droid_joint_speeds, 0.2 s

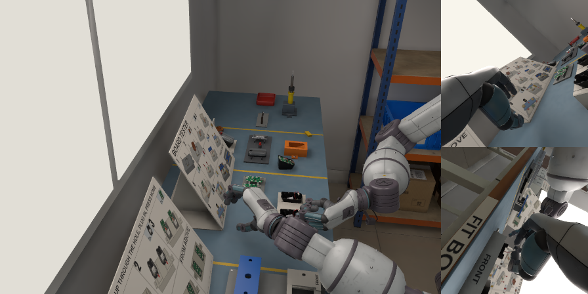R joints 57 29 -74 118 -39 -62 -7, 657 54 872, 93 -33 -17, 34 94 1, 7, tips 24 39 133, 27 78 135, 8 54 93. L joints 46 26 -17 95 77 -36 -56, 829 119 889, 59 -40 -70, -40 61 -68, 57, tips 21 -19 153, 30 -97 155, 5 -97 154. Torso joints 462. Base. Camera 709 1095 1660, 15 -86 -49, -99 -17 0

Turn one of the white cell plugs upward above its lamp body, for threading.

[0.00, -0.01, 0.00, -0.02, 0.00, 0.01, 0.01, 0.95, 0.000, 0.000, 0.000, 0.000, 0.000, 0.000, 0.000, 0.000, 0.000, 0.00, 0.00, 0.00, 0.00, 0.00, 0.00, 0.00, 0.52, 0.000, 0.000, 0.000, 0.000, 0.000, 0.000, 0.000, 0.000, 0.000, 0.000, 0.000, 0.000, 0.00]
